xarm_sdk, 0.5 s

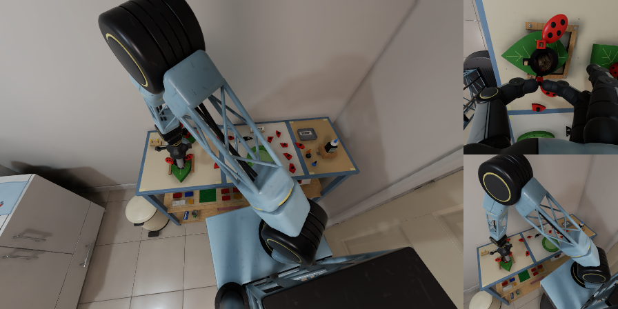R 562 309 958, 8 -1 -100, 98 -15 8, 5, tips 0 -17 158, 30 95 176, 0 12 161, -30 102 174. Camera 8 186 1773, 53 -14 -83, -25 -97 0
arm.set_servo_cartesian([561.8, 309.0, 957.9, 175.2, -0.4, 81.1])
arm.set_gripper_position(30)
arm.move_thumb(0.0, -16.6, 158.1)
arm.move_index(30.3, 95.1, 176.4)
arm.move_middle(0.0, 12.1, 160.6)
arm.move_ring(-30.3, 101.7, 174.1)

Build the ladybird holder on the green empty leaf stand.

arm.set_servo_cartesian([561.7, 308.5, 946.0, 175.2, -0.4, 81.1])
arm.set_gripper_position(0)
arm.move_thumb(0.0, -10.9, 155.1)
arm.move_index(30.3, 94.7, 176.5)
arm.move_middle(0.0, 3.1, 155.6)
arm.move_ring(-30.3, 107.6, 169.8)
